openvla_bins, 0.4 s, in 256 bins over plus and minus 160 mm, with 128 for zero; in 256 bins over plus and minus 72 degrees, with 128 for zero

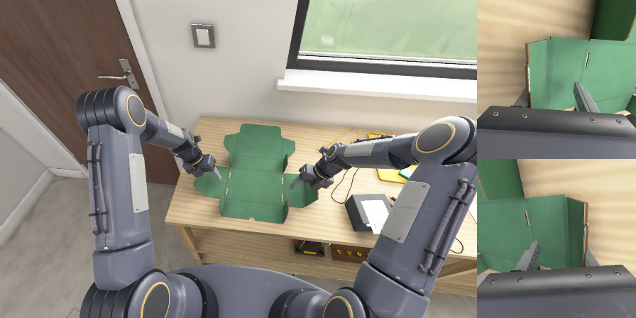R 241 113 847, -36 55 76, 93 32 21, 60. L -110 77 875, 36 61 71, 92 -13 -36, 60. Base. Head 6 52. Camera 765, 0 -61 -79

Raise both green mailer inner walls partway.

123 117 116 129 124 131 138 133 119 115 128 131 126 140 128 128 128 128 128
